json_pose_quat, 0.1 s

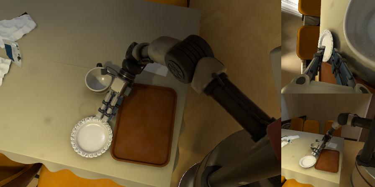R 161 539 807, -82 31 -48, 45 -17 -87, 28. Camera -139 312 1813, 38 11 -92, 22 -97 -2
{"arm": {"position": [0.161, 0.539, 0.807], "rotation": [0.418, -0.710, -0.488, 0.288], "gripper": 0.028}}

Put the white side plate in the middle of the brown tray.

{"arm": {"position": [0.156, 0.541, 0.804], "rotation": [0.418, -0.710, -0.489, 0.287]}}
